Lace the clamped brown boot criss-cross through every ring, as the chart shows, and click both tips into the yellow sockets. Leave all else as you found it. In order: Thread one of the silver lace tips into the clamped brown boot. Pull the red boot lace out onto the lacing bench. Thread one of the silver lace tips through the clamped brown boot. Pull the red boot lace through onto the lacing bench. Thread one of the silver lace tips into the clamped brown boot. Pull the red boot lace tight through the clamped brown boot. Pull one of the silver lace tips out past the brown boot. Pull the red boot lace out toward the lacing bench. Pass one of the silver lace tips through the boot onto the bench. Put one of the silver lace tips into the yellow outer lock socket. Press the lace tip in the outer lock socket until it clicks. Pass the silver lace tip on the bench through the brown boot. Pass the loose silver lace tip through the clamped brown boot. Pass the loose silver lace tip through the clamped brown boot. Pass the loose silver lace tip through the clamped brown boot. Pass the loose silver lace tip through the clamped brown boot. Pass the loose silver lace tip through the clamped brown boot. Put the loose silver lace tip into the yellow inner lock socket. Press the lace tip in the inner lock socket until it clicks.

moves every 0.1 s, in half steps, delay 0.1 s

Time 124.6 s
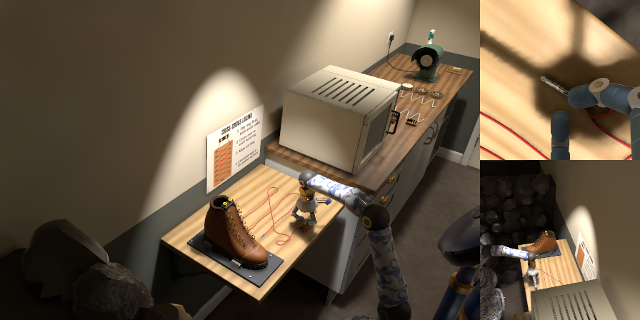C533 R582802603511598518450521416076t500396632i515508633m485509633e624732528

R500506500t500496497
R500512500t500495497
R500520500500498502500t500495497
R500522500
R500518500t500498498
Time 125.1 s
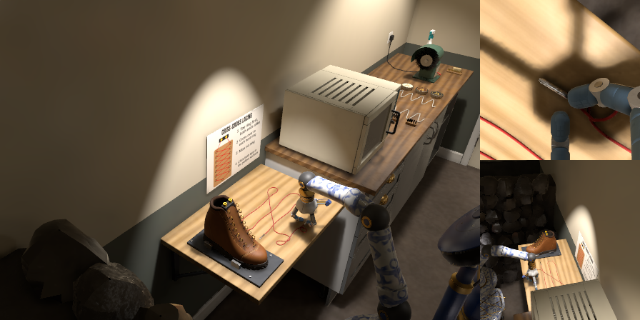C533 R582804603511598518450521416080t500390628i515508633m485509633e624732528

R500514500
hold
R500502500
hold
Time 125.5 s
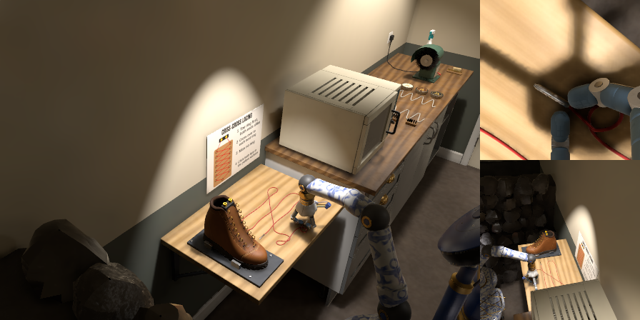C533 R582807603510598518450520416081t500388626i515508633m485509633e624733529

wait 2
R500502500
hold
R500504500
hold
R500504500
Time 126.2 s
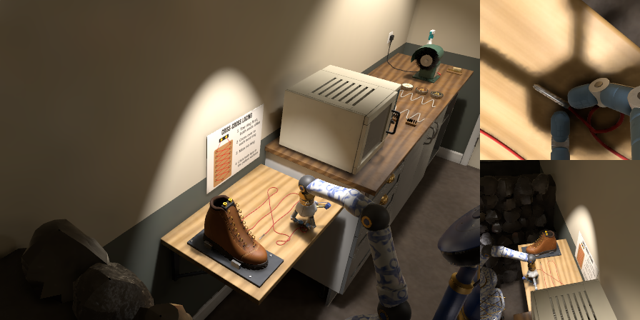C533 R582808603510598518450520416081t500388626i515508633m485509633e624733529

R500504500
R500500500
Ri500501500
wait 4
R502500500t500512510i499499500m501499500
R502502501t500535520i496497500m504497500
